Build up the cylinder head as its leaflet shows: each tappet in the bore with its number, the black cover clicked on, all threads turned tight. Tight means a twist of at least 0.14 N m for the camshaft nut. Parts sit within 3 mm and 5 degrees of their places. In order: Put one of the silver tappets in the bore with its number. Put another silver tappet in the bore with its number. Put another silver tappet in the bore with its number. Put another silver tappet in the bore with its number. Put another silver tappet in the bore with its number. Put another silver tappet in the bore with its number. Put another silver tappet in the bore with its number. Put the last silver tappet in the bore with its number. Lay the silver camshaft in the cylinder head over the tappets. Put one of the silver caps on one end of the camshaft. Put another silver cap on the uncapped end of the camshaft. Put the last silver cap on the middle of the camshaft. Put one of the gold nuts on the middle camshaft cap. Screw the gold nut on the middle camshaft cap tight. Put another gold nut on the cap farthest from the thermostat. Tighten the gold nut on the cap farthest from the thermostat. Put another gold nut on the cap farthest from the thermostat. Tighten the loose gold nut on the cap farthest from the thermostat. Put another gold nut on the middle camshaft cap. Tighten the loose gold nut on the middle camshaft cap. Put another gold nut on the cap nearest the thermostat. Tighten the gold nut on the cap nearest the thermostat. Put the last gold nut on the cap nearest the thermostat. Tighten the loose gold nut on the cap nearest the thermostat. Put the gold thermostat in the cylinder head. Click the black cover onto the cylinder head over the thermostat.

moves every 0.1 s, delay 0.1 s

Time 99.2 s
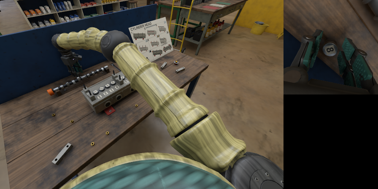C547 R377632430501600504470505405035e473550360

hold
hold
R500499500500500500493
R500499500500500500504
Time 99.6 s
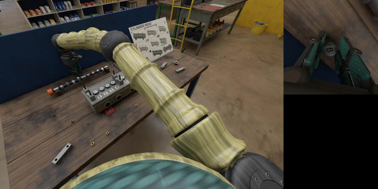C547 R377632430501600504470504405029e473550360

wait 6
R500500499
hold
hold
R500489499
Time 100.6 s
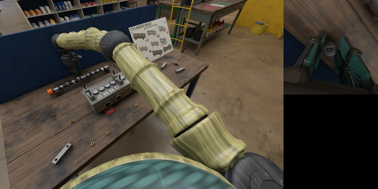C547 R376632430501600504470504405029e473550360

R502478499500501500500
R509467498500505500500e513477503
R520463496499510500500
R536464494499519500500
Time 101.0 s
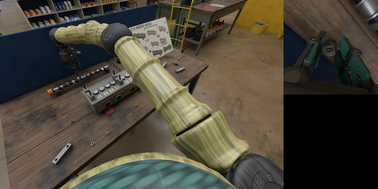C547 R381620429502600504463505407029e479539361

R549469491499527500500
R557476489499531501500
R561483489499532500500e554452502
R562488489499533500500e552458499
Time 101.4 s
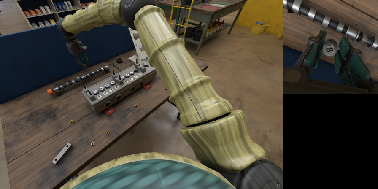C547 R400610426503600504431505428029e495521363

R562489488499534500500e548460495
R561489488498534500500e545462491
R562490488498534500500e543464488
R562491489499534500500e541466485
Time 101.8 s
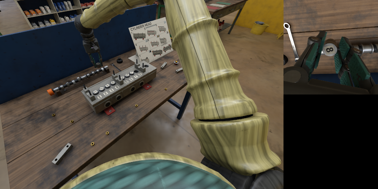C547 R431605420504600501403504476029e521499359

R562491489499534499500e540468483
R562490488499534499500e538469481
R562490488499534500500e537470479
R562491488499534500500e535472477
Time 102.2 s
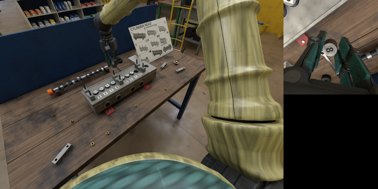C547 R454602416504600499402504521029e535488353

R561493489499534500500e533475476
R556496490499531499500e528479478
R550500491499527499500e522483481
R533509494500519499500e512492490
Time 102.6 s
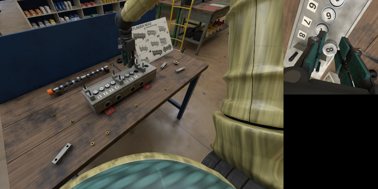C547 R479599411503600497423504563029e549477343

R517516497500510499500e503500499
R506512499e498502502
R501504500500501500500e499500501
hold
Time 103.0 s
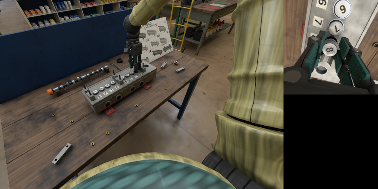C547 R487604410503600496432505573029e553475341

R500499499
hold
R499502500
R499503499
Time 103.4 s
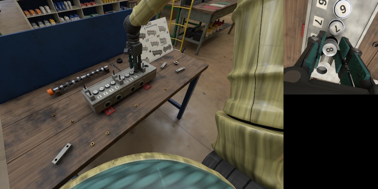C547 R486604410503600497432504574029e553475341

R499504499
R499504500
R499505500
R500505499
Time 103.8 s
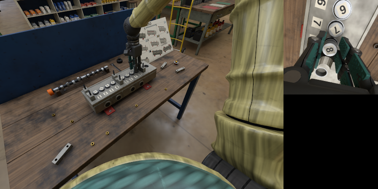C547 R486607410503600497432504574029e551476342

R500505499
R500504500
R500504500
R499505500
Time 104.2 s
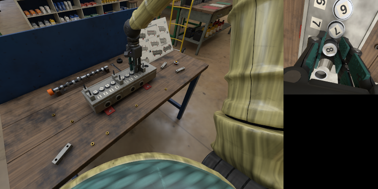C547 R486608410503600497432504573029e551476343

R499505499
R500504499
R500502499
hold
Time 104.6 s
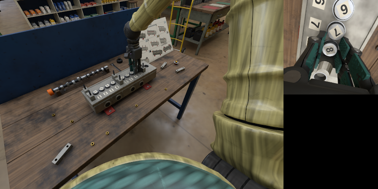C547 R486611410503600497432504573029e550477343

hold
R500500500500500500510
R500500500500500500507
hold
hold
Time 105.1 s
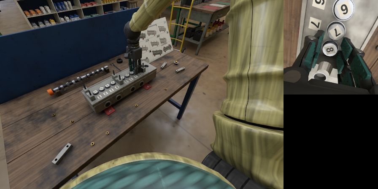C547 R486611410503600497432504573036e550477344

R500492499
R500478499e507493492
R492469499499494500500e509494493
R480471499499483501500e507500500
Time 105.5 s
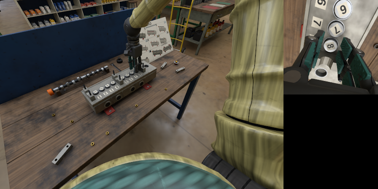C547 R485603410502600497430504571036e552475341

R470481499498473501500e503507508
R465492499498468502500e498514515
R463499499499467502503e495518518
R463503498499467503500
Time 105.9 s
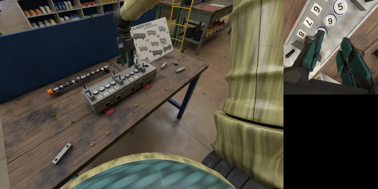C547 R473598409502600495408504539036e553478344

R463505498499467503505
R463507498499467504500
R463507498499467504500e491523521
R463507498500467504500e490524520
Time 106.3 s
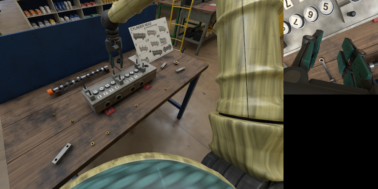C547 R457600409500600494401499489041e548487353

R463508498500467505504e488524518
R463508498500467505500e487524517
R463507498501467505500e486524517
R463508498501467505500e485525516
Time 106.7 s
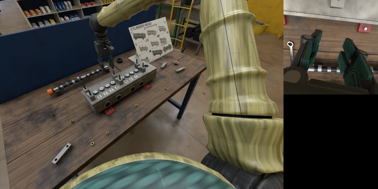C547 R440603408497600492419493442045e543497361

R463508498501467506504e484525515
R463508498501467506500e484526514
R463507498501467506500
R464508498502467507500
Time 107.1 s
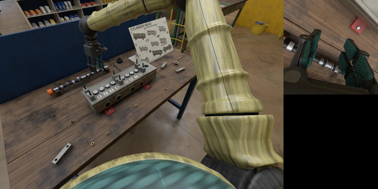C547 R424606407493599491458488410049e535508368

R463508498502467507500
R463508498502468507500e480528510
R463508498502468507500e480530510
R464509498503467508500
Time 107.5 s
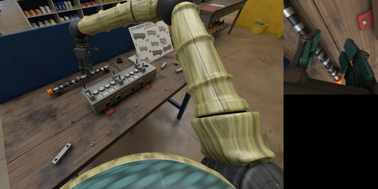C547 R406610406487598487514489402049e524523373

R463509497503467508500
R463509498503468508500
R467511498503472508500e479527503
R476514499502479506500e484525503
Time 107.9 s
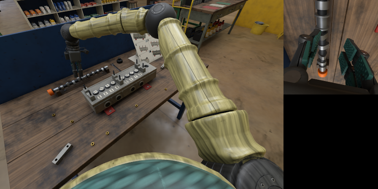C547 R392614405483597484554496416049e515532375

R486511499502487504500e490517502
R494505500501495502500e496507501
hold
hold
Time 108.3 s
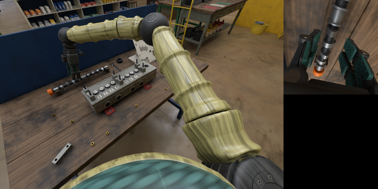C547 R387618405481597482568500426049e509540375

hold
R499510501
R498519502
R498522502
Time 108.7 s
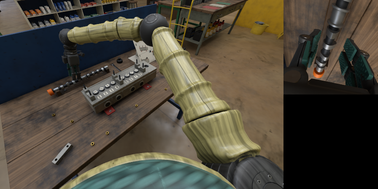C547 R386621406481597482567500426049e509540376

R499517501
R500508500
R500502499
hold
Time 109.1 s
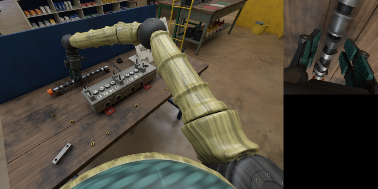C547 R386626406481597482567500426049e508544376

R500500500500500500469
hold
hold
hold
hold
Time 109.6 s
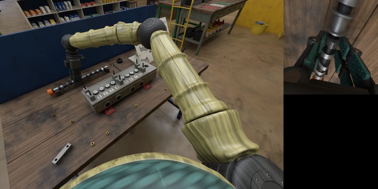C547 R386626406481597482568500426028e508544376

R500501500501500500500
hold
hold
R500496500
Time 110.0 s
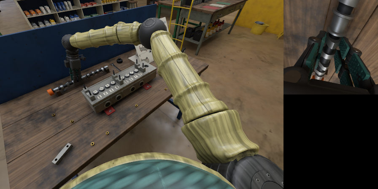C547 R386626406481597482568500426028e508544376

R500490500
R500482500
R500474499e502490498
R500471499
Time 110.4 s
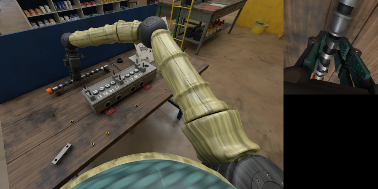C547 R386622406481596482568500426028e509542375

R500469500
R501478500
hold
hold
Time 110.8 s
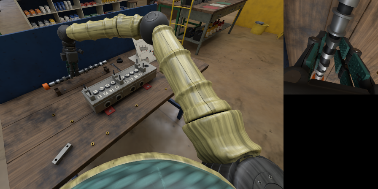C547 R386615406481596482568500426028e509538375

hold
R510484496
R520474491
R531468487
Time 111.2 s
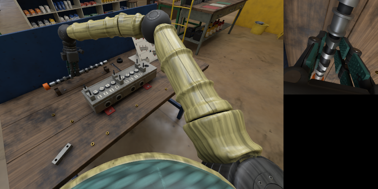C547 R390612404480596482568500426028e515535375

R536469485e539479502
R538471485500500499500e542480501
R539473484
R539473483
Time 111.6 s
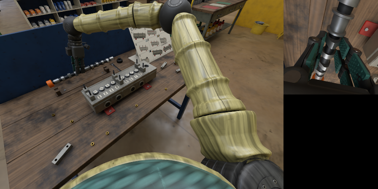C547 R404603399480596483567500426028e528528375

R539473483500499498500
R539473483
R539474484e540486494
R540474483500500499500e541489494
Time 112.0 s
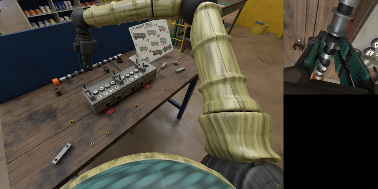C547 R423592391481597482568499426028e550519373

R540475483e540487491
R540476483500500499500
R541479483500500498500
R541486482
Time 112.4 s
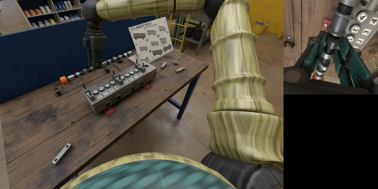C547 R438585385481597482567499426028e564515370

R539496483
R528514488e526509498
R514528494e513515504
R504530498e502513506
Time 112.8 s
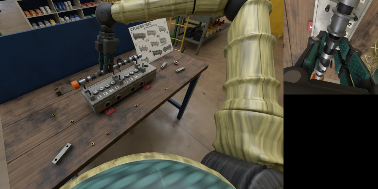C547 R452591379482597482567498426028e579518368

R501520499e498507504
R501506499e498501501
Re499498499
hold
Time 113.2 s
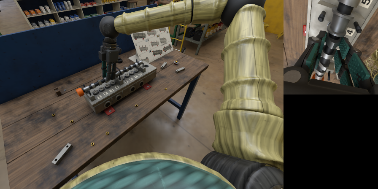C547 R452598379482597481567498426028e579521369

hold
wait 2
R500495498
hold
hold
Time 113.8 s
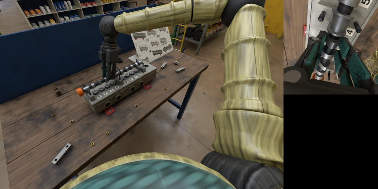C547 R452598379482597481567498426028e580521369

R501494499
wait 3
R501496499500500498500
R501497499
R500499499
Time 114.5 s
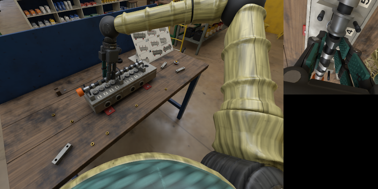C547 R452598378483597480567497426028e579521369

R500500499
R500500499
R500500499
R500500499
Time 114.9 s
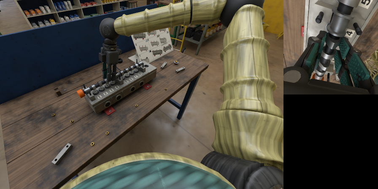C547 R452600378483597480567497426028e579521369

R501499500
R500499500
R500499499
hold
